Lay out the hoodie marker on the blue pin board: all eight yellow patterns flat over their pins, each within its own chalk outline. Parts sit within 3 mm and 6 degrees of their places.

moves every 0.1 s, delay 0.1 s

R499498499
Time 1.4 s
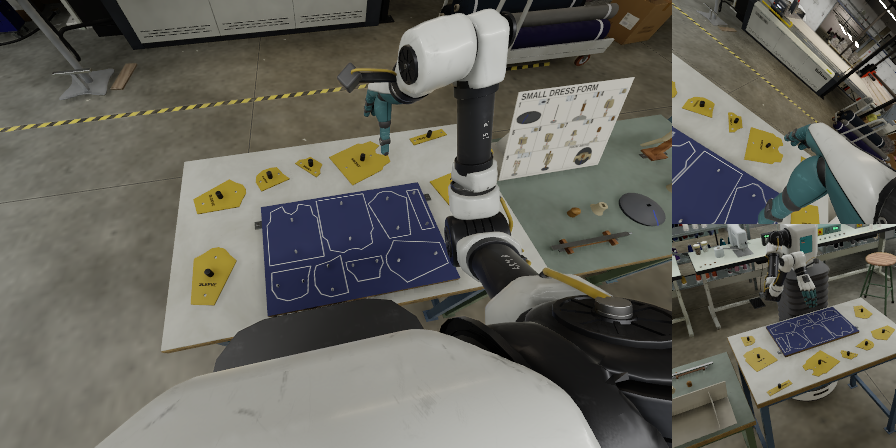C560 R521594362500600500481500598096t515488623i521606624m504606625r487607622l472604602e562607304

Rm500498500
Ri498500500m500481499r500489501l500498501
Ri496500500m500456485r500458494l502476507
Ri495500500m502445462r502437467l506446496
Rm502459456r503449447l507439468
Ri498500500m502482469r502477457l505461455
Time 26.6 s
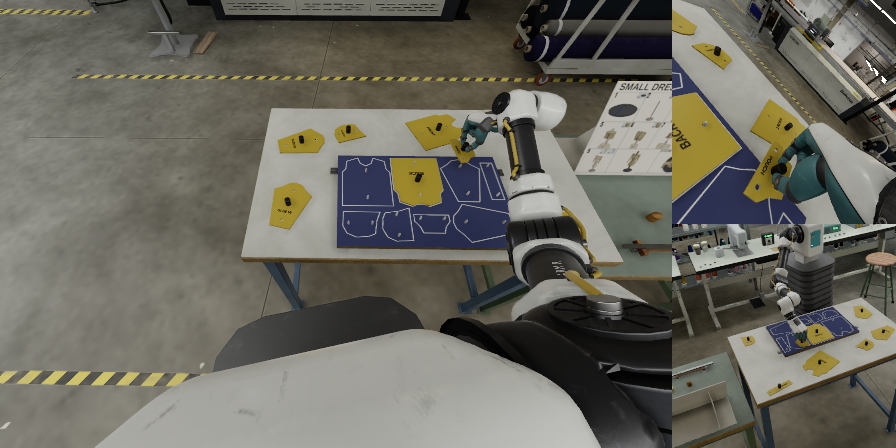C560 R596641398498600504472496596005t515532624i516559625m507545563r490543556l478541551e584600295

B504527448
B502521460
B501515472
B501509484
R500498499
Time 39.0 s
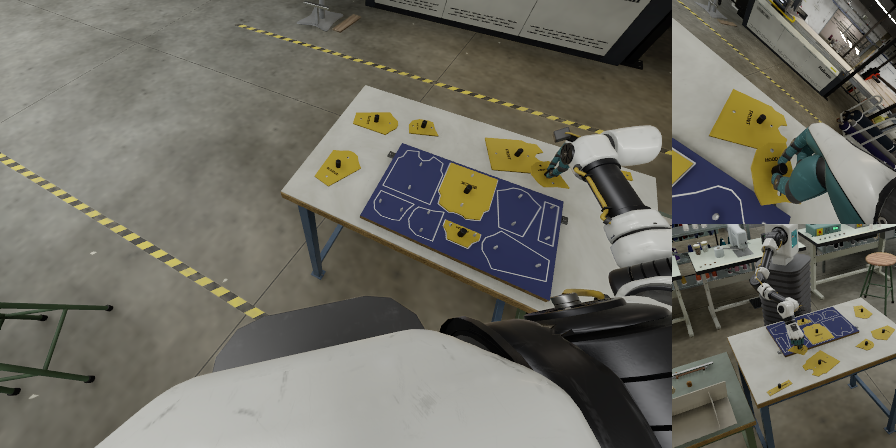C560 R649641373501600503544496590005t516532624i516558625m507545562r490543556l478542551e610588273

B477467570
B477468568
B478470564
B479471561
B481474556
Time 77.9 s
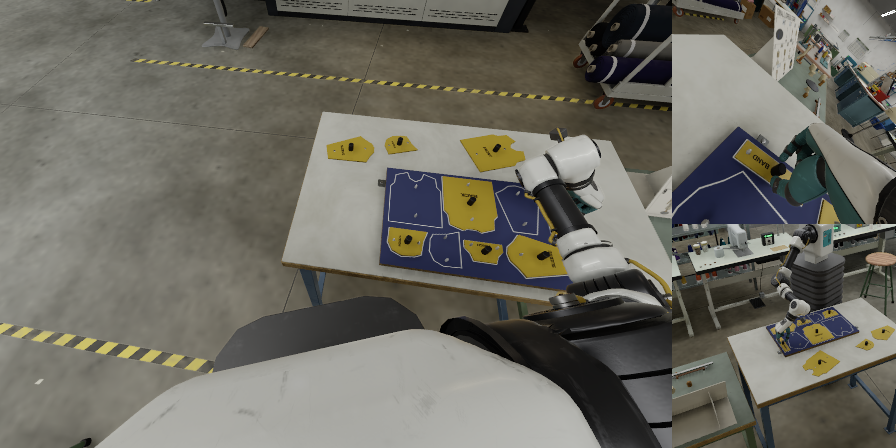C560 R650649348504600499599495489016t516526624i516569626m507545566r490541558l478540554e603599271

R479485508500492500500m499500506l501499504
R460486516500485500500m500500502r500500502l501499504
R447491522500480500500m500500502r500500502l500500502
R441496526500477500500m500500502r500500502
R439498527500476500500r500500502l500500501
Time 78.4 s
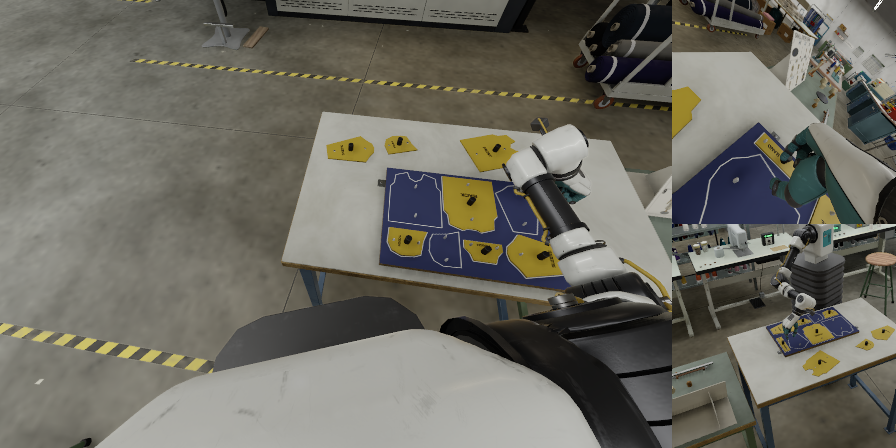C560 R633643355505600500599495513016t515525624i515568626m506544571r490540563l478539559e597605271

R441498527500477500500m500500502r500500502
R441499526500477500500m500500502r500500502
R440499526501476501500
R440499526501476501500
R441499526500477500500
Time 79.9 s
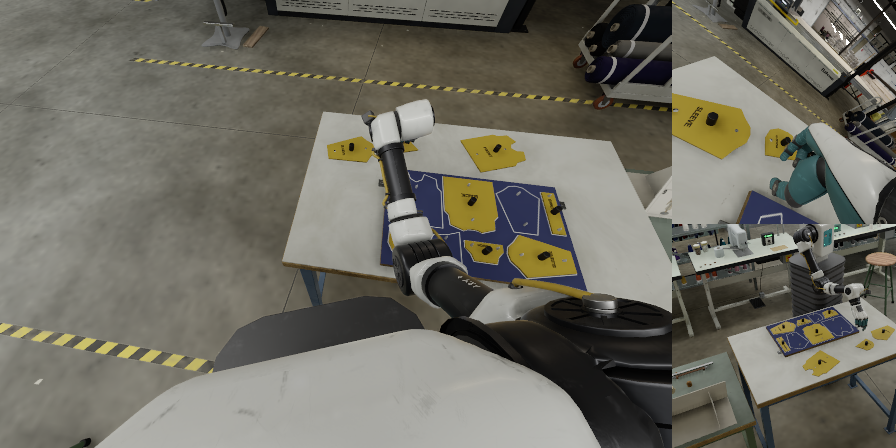C560 R539643399501600503513496599016t515525624i515568626m506544574r490540566l478539560e534614298

R443498524501478500500
R447500523500479500500
R463505515500485500500
R481509507501492501500
R494508501
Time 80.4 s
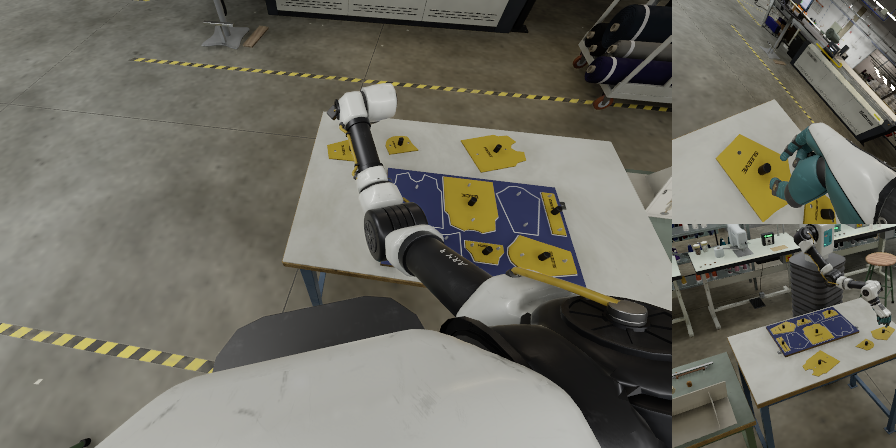C560 R514645411500600503478497597016t515525624i515568626m506544574r490540566l478539560e525604307

R499503500
hold
hold
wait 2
R500498498
hold
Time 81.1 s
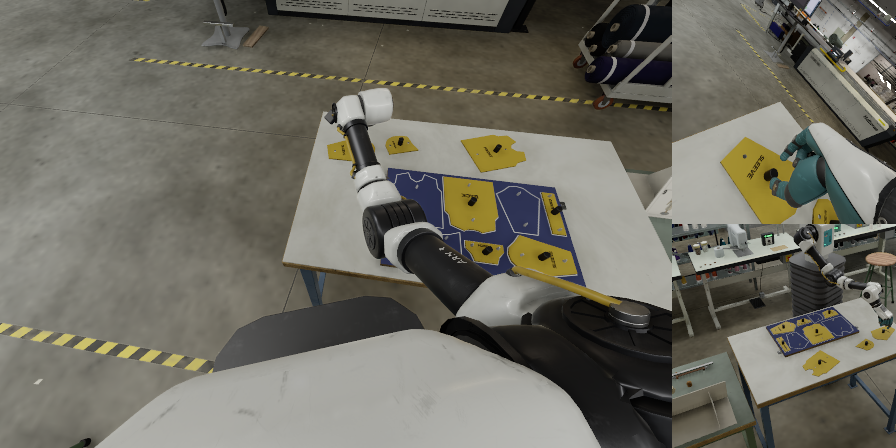C560 R513647411499600504477496597016t515525624i515568626m506544574r490540566l478539560e525604307

R500499498
R500499498
hold
hold
R500501499
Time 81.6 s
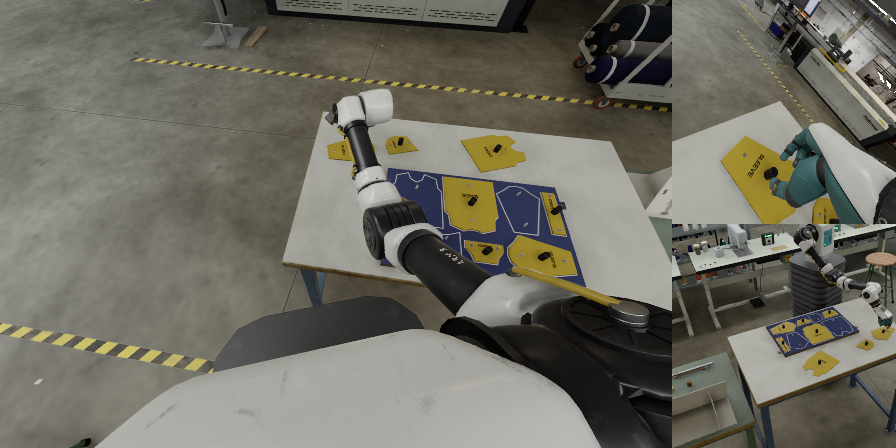C560 R513647411499600504477496597016t515525624i515568626m506544574r490540566l478539560e525604307

R501505499i500498499
R501510499t500504499i501493498m500500499r500500499l501500499
R500513499499500499500t499504500i500494500m500499500r500500501l501500500
R499511498i500497500m500500501r500500501
R499505499500500500500t500503501i500498501m500500501
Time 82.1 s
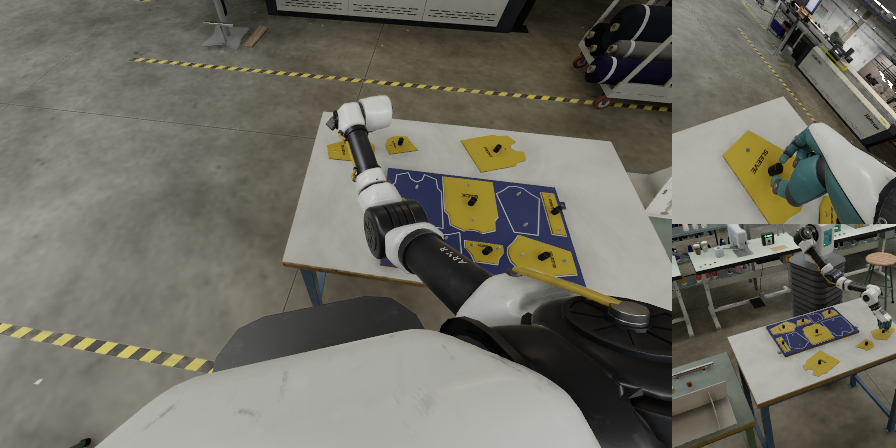C560 R513652411500600503477497597010t515528624i515563625m506543574r490540566l479539559e525604307

R499502498t500504500i500495500
Rt500504500
Rt500505500i501494500r500500499
R499498499t500503499i500497499m500500499
Rt501507498i501493497m500500498r500500498l500500498
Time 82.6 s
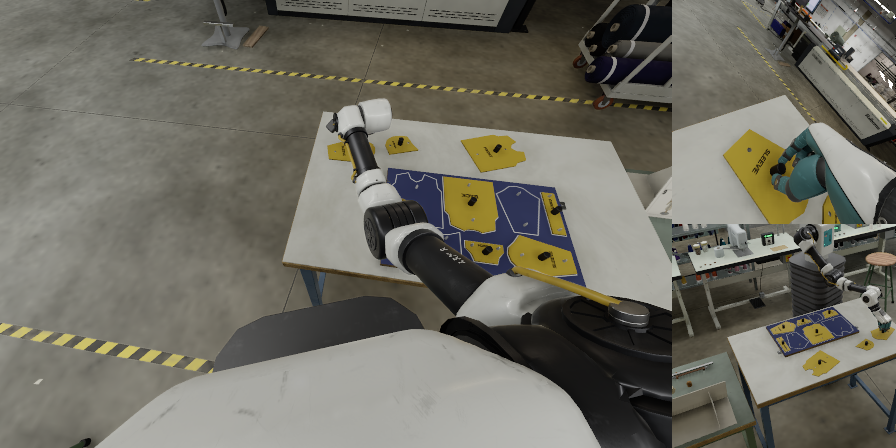C560 R513654411499600503477497597005t515531625i516559626m506543574r490540566l479539560e525604307

R499498499t501511496i502489495m500500497r500500497l500500497
R499495499t501512496i502489496m500500497r500500497
R499491499m500500497r500500497l501500497
R500485499m500500497r500500497
R500480499t501511497m500500497r500500497l501501498
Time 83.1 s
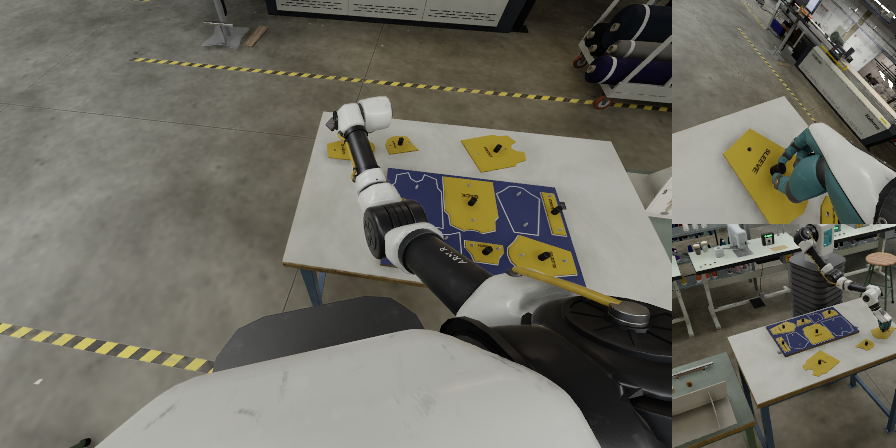C560 R513651411499600503477497597004t515532624i516559625m506544570r490540562l479539556e525604307

R499476499m500500497r500500497l500500498
R499476499
R499480499m500500497r500501497l500500498
R499486499
R499491499m500500497l500501498
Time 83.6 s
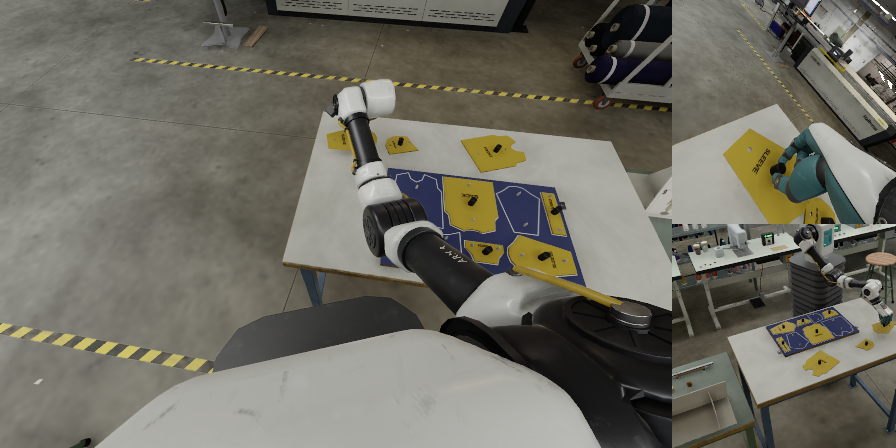C560 R513641411499600503477497597004t515532624i516559625m507544566r491541558l479540553e525603308

hold
Rm500501498r499501499l500501499
hold
B500499500
Rm500500499r500502499l500501499 B500494500
B499483500
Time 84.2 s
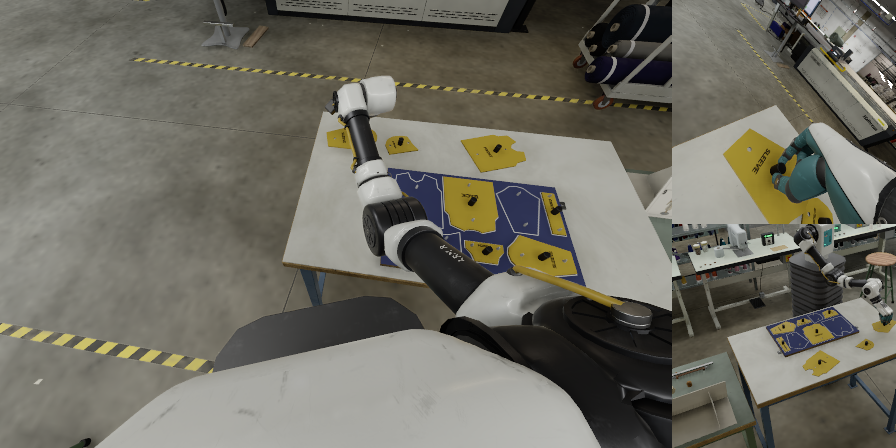C560 R513640411499600503477497597005t515532624i516559625m507545563r490542557l478541551e526603308

B498471499
B497462498
B497456498
B497453499
B497455499
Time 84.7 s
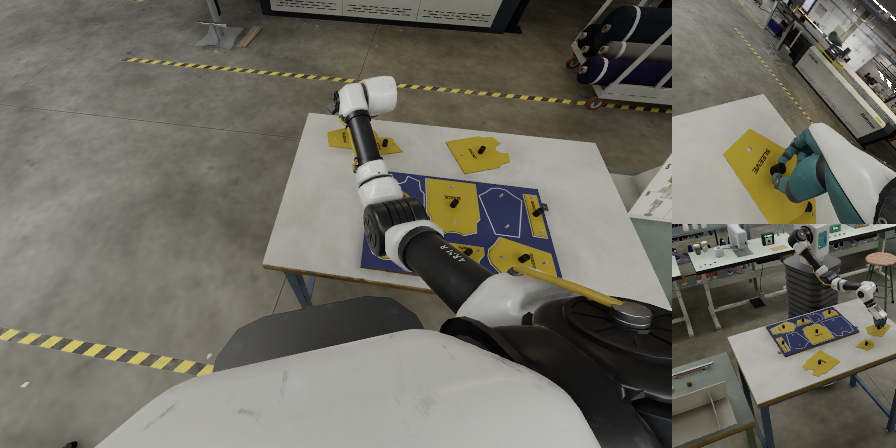C560 R514640411499600503477497597005t515532624i516559625m507545563r490543556l478542550e528603308

B498460499
B498468499
B499479499
B499491500
hold
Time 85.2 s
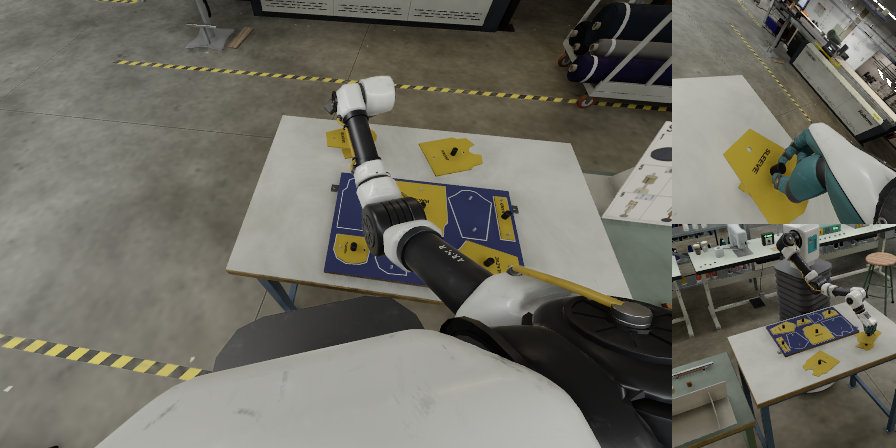C560 R512640411499600503477497597005t515532624i516559625m507545563r490543556l478542550e522603307

hold
hold
hold
hold
hold
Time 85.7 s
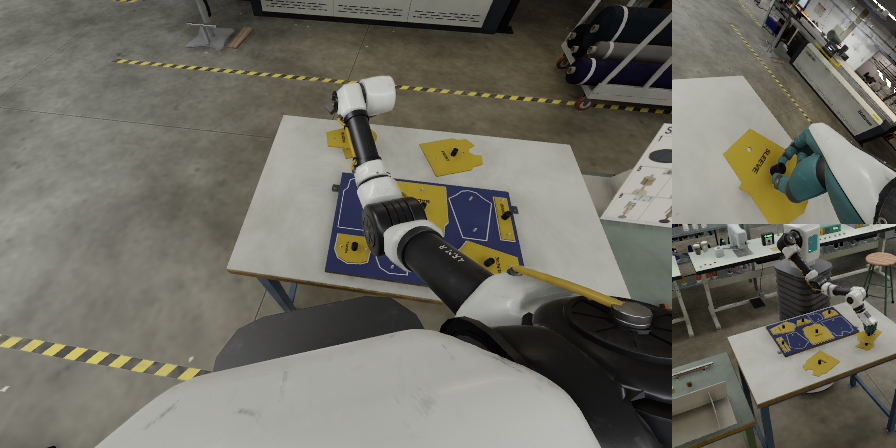C560 R514640411499600503477497597005t515532624i516559625m507545563r490543556l478542550e526603308

hold
hold
R498498498
hold
R503498497500499500500
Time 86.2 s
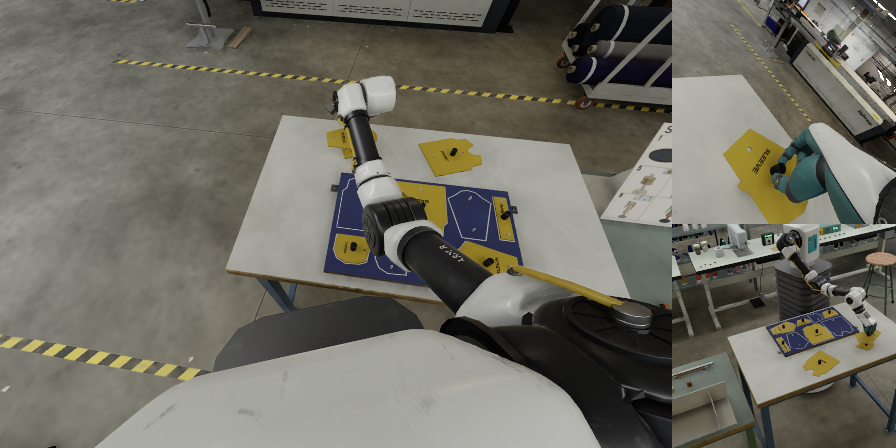C560 R513640411499600503477497597005t515532624i516559625m507545563r490543556l478542550e525603308

R508498493500496500500t502510497i501491497
R518498485500491500500t502509498
R532499474500485500500
R542498466500481500500
R545498463500479500500i501492498
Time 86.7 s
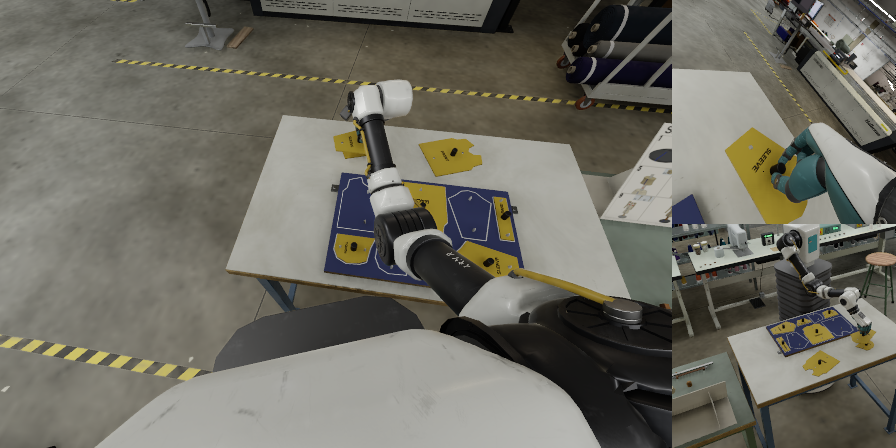C560 R524641403499600503462497592005t516532624i516559625m507545563r490543556l478542550e538611301

R546498462500477500500t500509498
R546499462499477500500
R546498462499477500500t500508498
R546498462499477500500
R547498462499477500500
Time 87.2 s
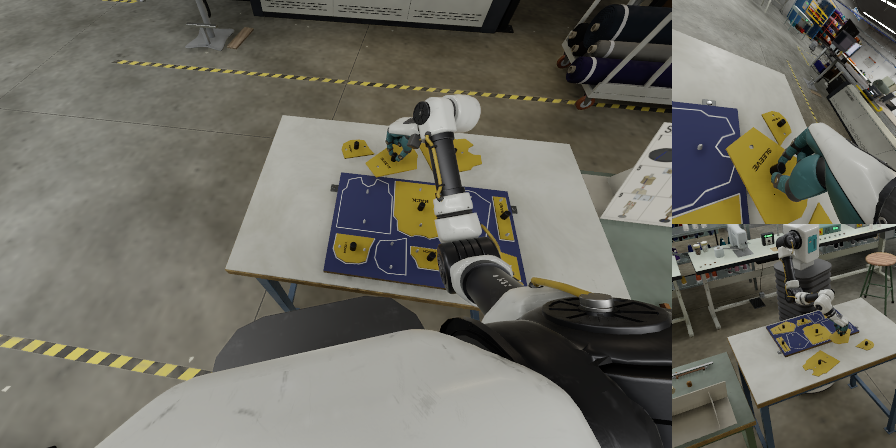C560 R547640384499600503428497569005t516533624i516559626m507545563r490543556l478542550e570614290

R547498462499478500500
R546498462500478501500
R547498462500478501500
R546498463499478500500
R546498463499478500500
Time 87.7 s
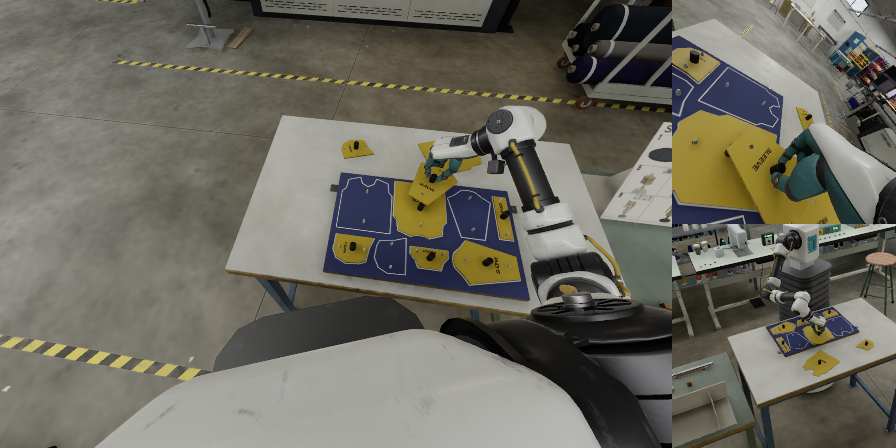C560 R572640364498600502406497535005t516533624i516559626m507545563r490543556l478542550e601598278

R544498465499479500500
R540499469500481500500
R531502475500485500500
R517507485499492500500
R506509494499497500500t499508497
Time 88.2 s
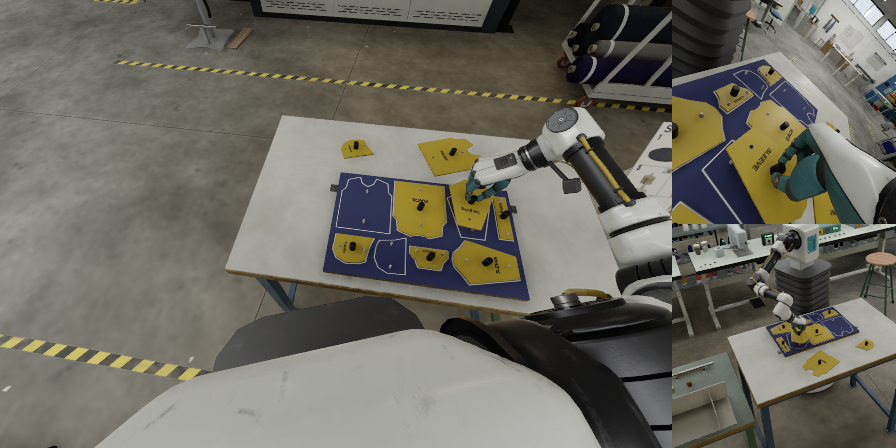C560 R592642348497600501400497503005t516533624i516559626m507545563r490543556l478542550e611585272

R500508499
R499504500
R500502499
R500501499
hold
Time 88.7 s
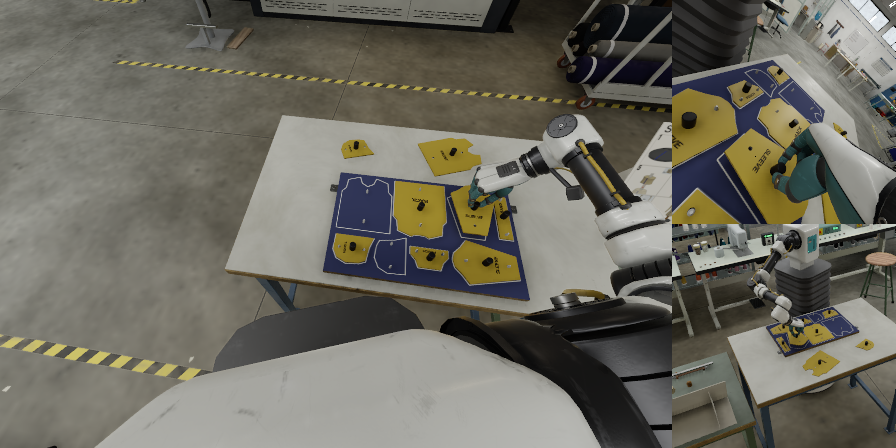C560 R593645348497600500400497501005t515533624i516559626m507545563r490543556l478542550e610588272

hold
hold
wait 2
R498498500
hold
hold
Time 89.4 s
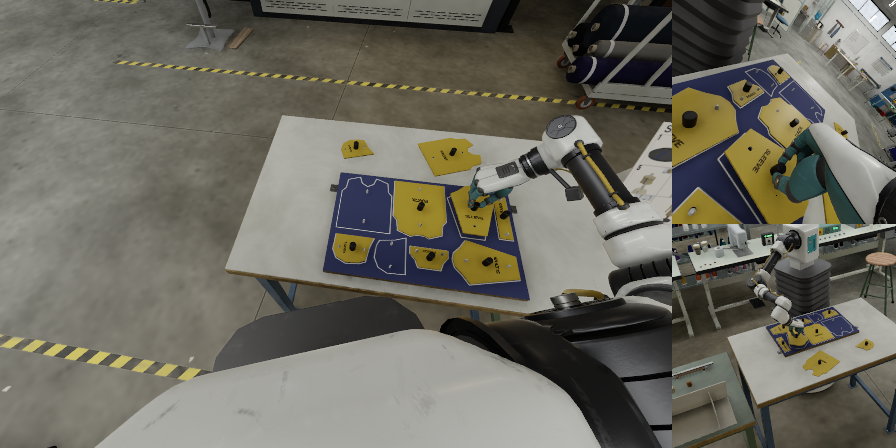C560 R592645348497600500400497501005t515533624i516559626m507545563r490543556l478542550e610588273

hold
R500499499500499501500
R501500500500497503500
R501501500499496504500
R500503499
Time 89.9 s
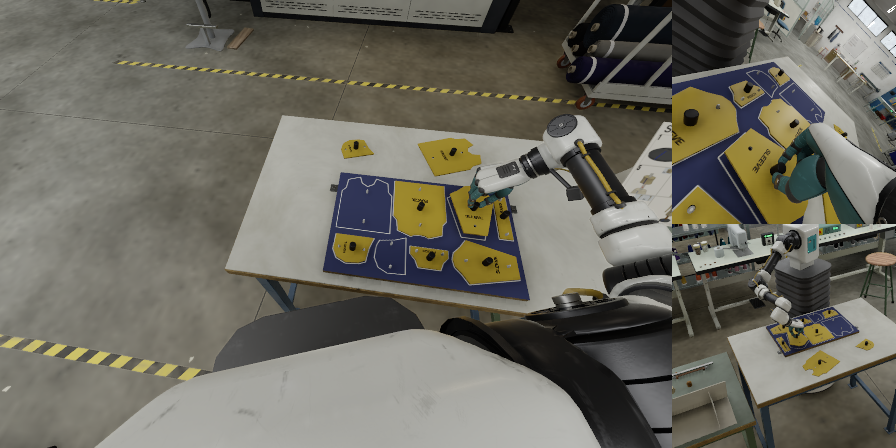C560 R593646348494600500400494498005t515533624i516559626m507545563r490543556l478542550e608590275

R498504499
R499504499
R499503499
R499504499
R499504500
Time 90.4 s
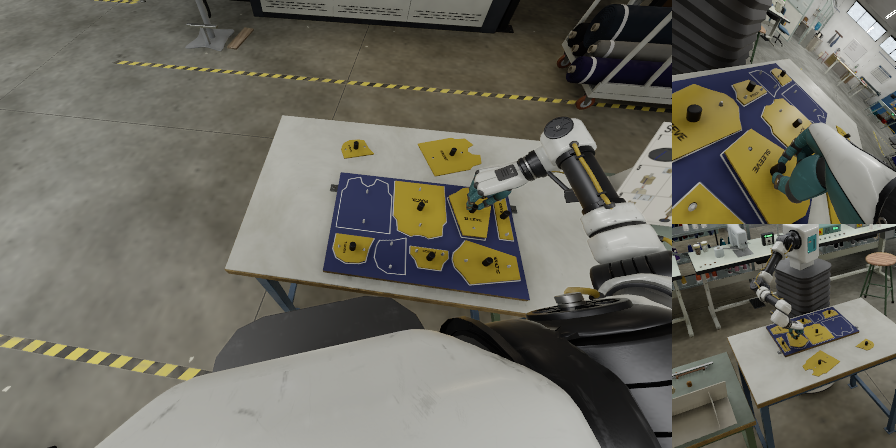C560 R593649348493600499400493497005t515533624i516559626m507545563r490543556l478542550e606592275

R499504500
R499502499
hold
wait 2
R499499500t500504499i501495498
Rt500501500i500499500
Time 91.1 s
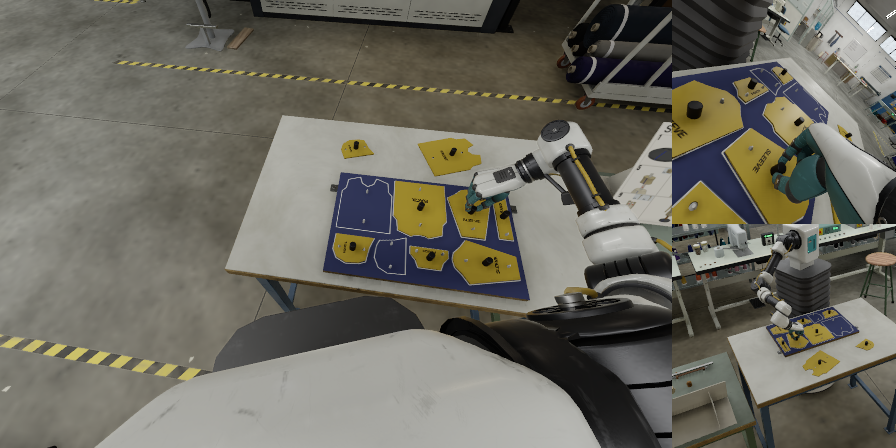C560 R593650348493600499400493497005t515533624i516559626m507545563r490543556l478542550e606593276

R499498499t500498500i500502500
R499497499t500496500i499504500
R499496499t500493500i499509500m500500502r500499502l500499501
R499494500t500493500m500499505r500498504l500499503
R499491499t500497500i500505500m500499504r500497505l501498506
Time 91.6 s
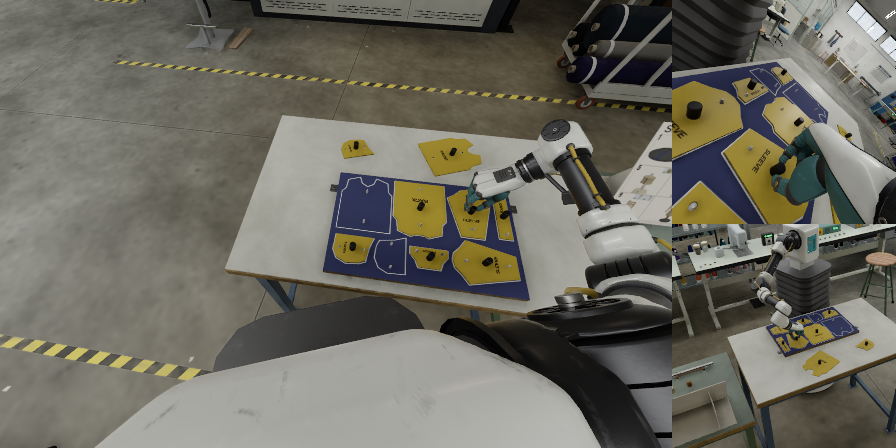C560 R593650348493600499400493497014t515527624i515566626m507545564r490543557l478541551e606592275

R499487501500501500500m500499507r500499506l500499504
R499485512500509500500m500500504
R499485524501518500500i500499500m499501504r500501503l500500502
R500489532501525499500m499500502r500500502
R500495536500528499500m500500502r500500502
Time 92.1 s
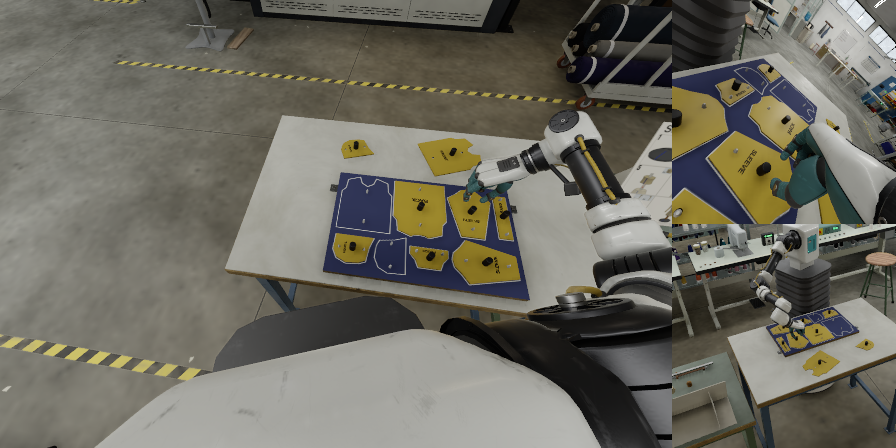C560 R593644355493600501401493515016t515525624i515569626m506544571r490541564l478540557e607590277

R499498538500529499500m500500502l500500502
R498499539500529499500m500500502r500499501
R499499538500529499500m500500502r500499501l501500501
R499499538500529499500l501500501
R499499539501530499500l501499501
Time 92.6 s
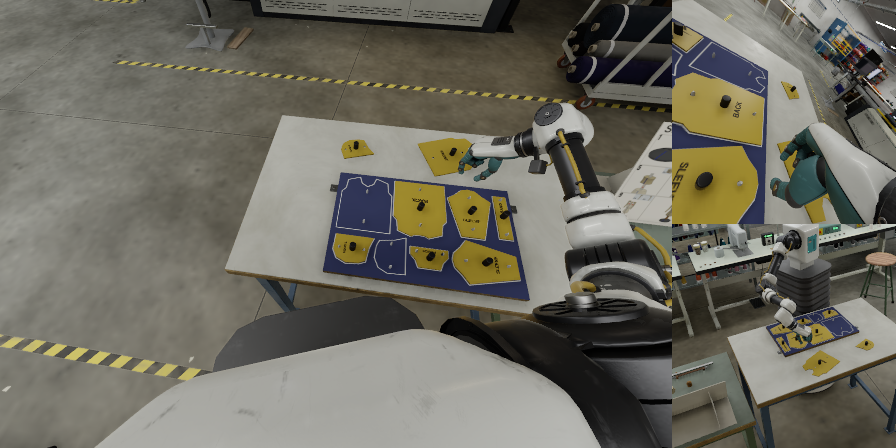C560 R594643376496600502423495563016t515525624i515569626m506543574r490540566l478540559e598597284

R499499539501529499500
R499498538500529499500
R499498538500529499500
R499499538500529499500
R499500535500527498500
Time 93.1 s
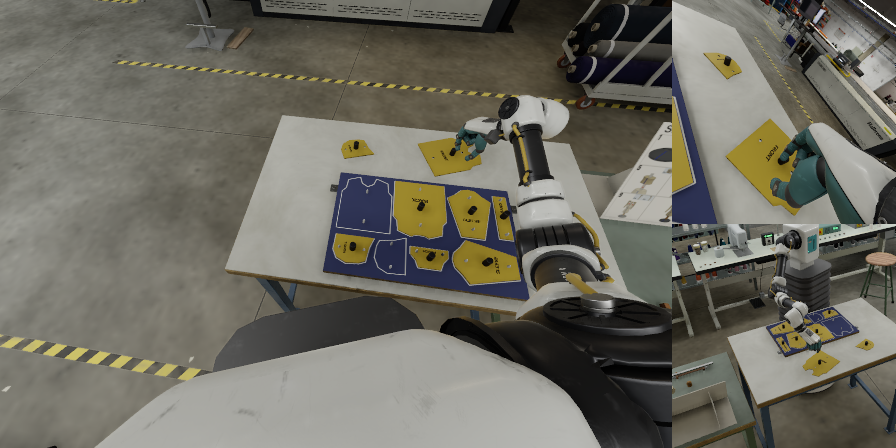C560 R594643397497600504466496594016t515525624i515568626m506543574r490540566l479539560e582601298

R499505523500518498500
R498509511500509499500
R499508502500504499500
R499503499
hold
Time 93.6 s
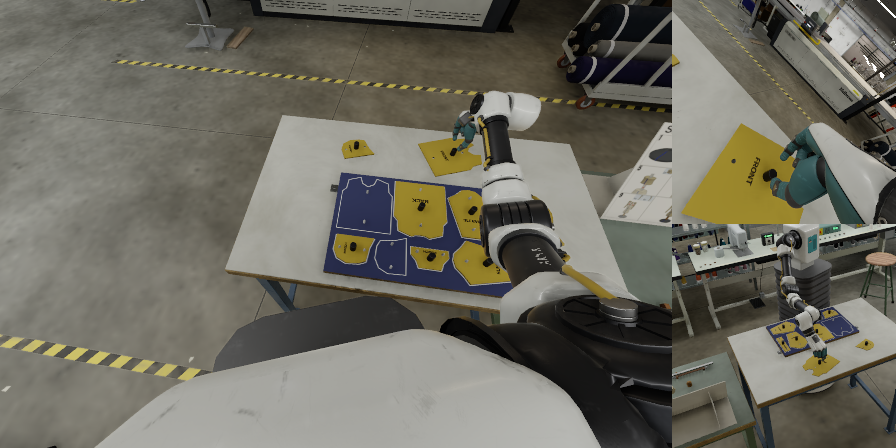C560 R594647406500600503489497599016t515525624i515568626m506543574r490540566l479539560e574600304

hold
R499498499
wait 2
R499501498
R500505497t500499500i500498499
R500510497t501504500i501494499m500500499r500500499l500500499
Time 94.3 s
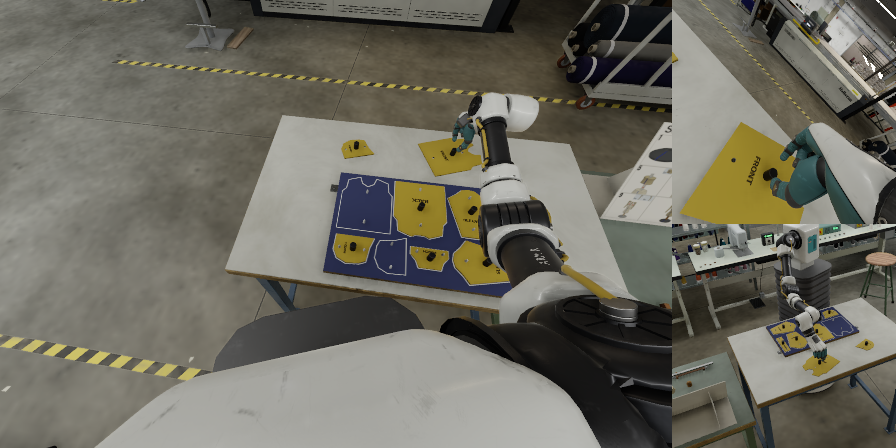C560 R594648406500600503489497599016t515525624i515568626m506543574r490540566l479539560e574600304

R499512498t500504501i500495500m500501500r499500500l500501500
R498510499501500501500t500504500r500501500l500501500
R499505499t500504500i500497500m500500501r500500501l500500501
R500501498t500505500i500495500
Ri500495500
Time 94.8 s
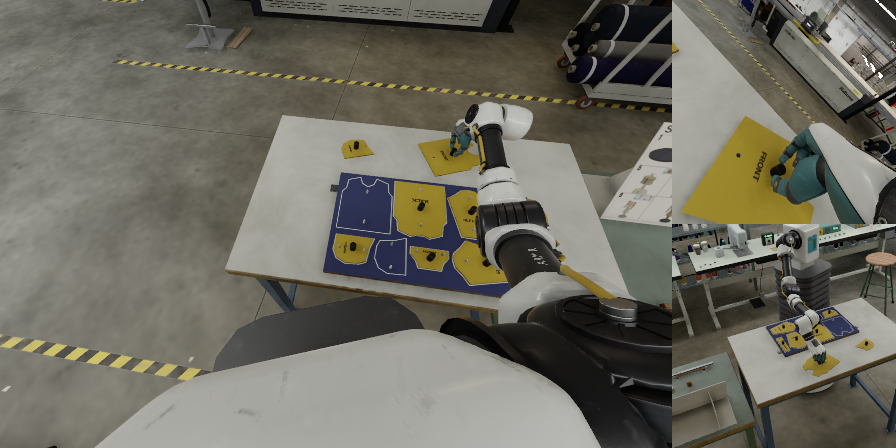C560 R595654405499600504489496599008t515530624i516562625m506544574r490540566l479539560e573600304

Rt500499500i501495500r500500499
Rt500503499i500496499m500500499l500500499
Rt501508497i501493497m500500497r500500497l500500497
R499497498t501513496i501491496r500500497l501500497
R498491498m500500497r500500497
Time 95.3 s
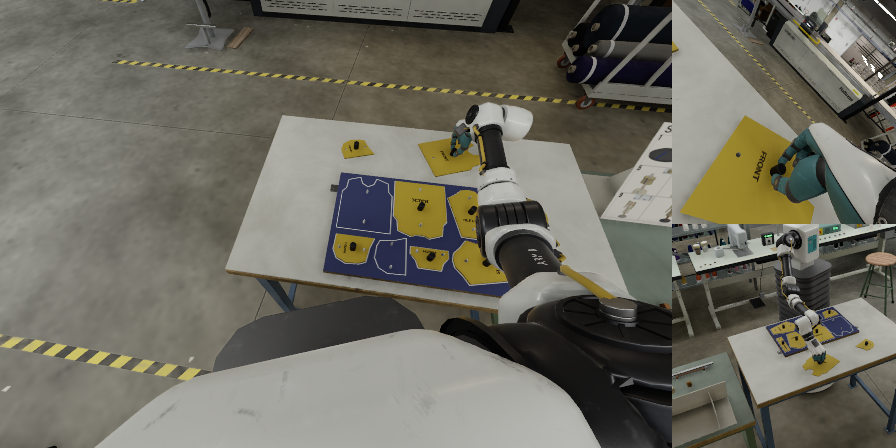C560 R595654405499600504489496599005t515532624i516559625m506544573r490540565l478539558e573600304

R499484499i502490497m500500497r500500497l501501497
R499477499m500500497r500500497
R499475498m500500497r500500497l500500498
R499482498m500500497r500500497l500500498
R500491499
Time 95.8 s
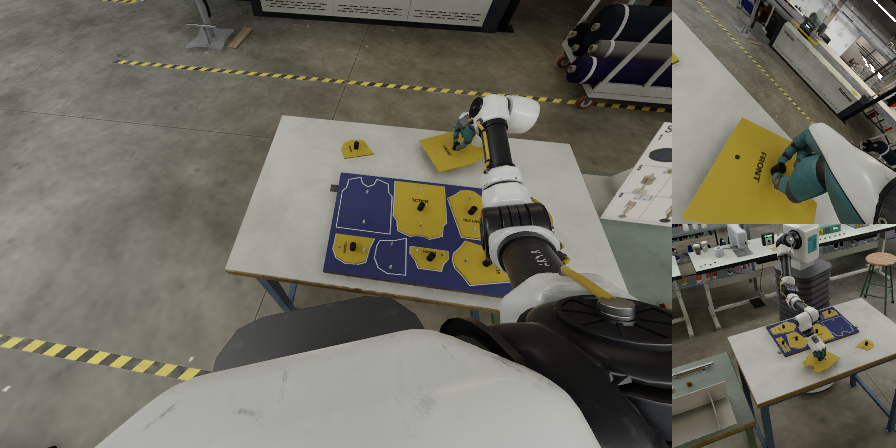C560 R594646405499600504489496599004t515533624i516559625m507544568r490540560l479540555e575600303

Rm500500497r500501497l500501498
hold
R498496498m500500497l500501498
R496491496500499500500t501510498r499501499
R491486493500497500500t502509498i501491497m500501498l500501499
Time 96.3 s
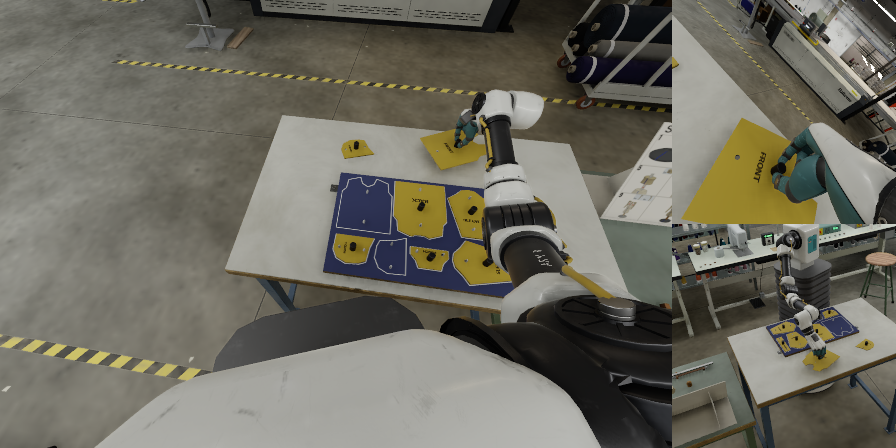C560 R594644405499600504489496599004t515533624i516559625m507544564r490541557l478541552e576600302

R476486484500490500500r500502499
R461491474500483501500i501492497
R453495468500479501500
R451496466500478501500t501509498
R449498465500477502500
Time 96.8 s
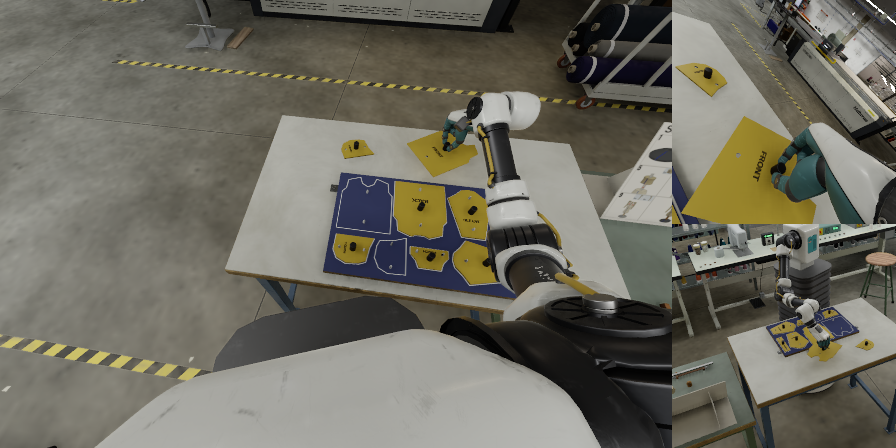C560 R580640396498600504468496595005t516532624i516559625m507545563r490543556l478542551e579606294

R450499466499477502500
R449499466499477502500
R449498467499478502500
R448498466499477502500
R448498466499477502500
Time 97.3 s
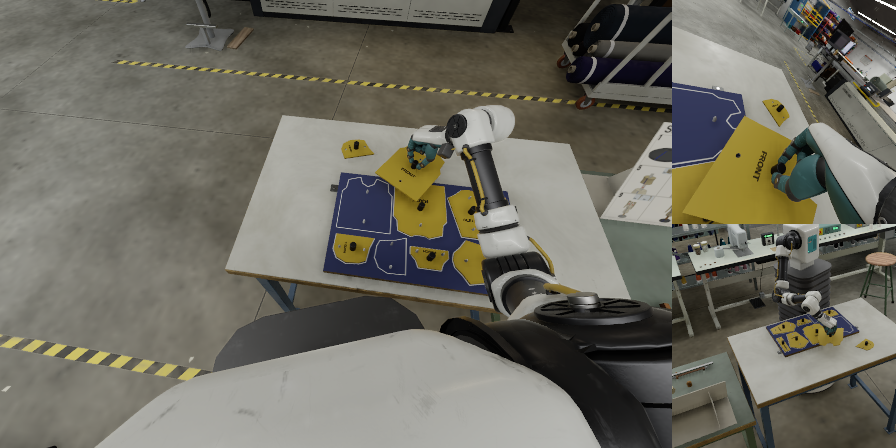C560 R551640377494600501430495571005t516532625i516559625m507545563r490543556l478542551e575615284

R448498466499477501500
R449498467499478501500
R453499470499479501500
R461501474499482501500
R475505484499489501500
